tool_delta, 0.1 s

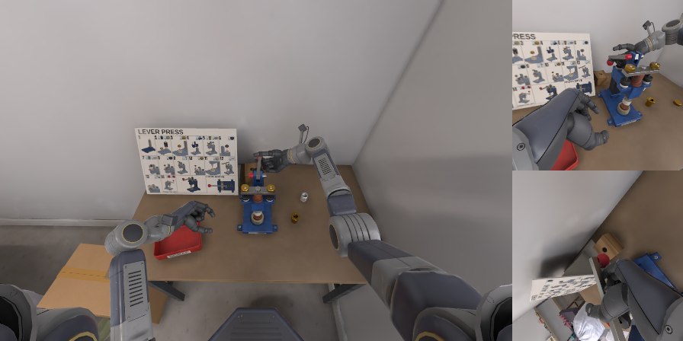R 3 549 548, -100 0 1, 0 93 37, 29, tips 15 16 124, 15 76 125, 6 43 74, -10 40 66, -21 39 60. L -148 581 289, 64 77 0, -1 0 -100, 23, tips 15 -20 124, 15 -73 125, 6 -43 74, -10 -40 66, -22 -39 60. Base. Head 0 49. Camera 752, 0 75 66, 100 0 0

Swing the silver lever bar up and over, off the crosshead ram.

R490511500500500507499t500500500i501499500m500500500r499500500l501500500 L500500500500500500501t501500500i500500500m500500500r500500500l500500499 B500500500
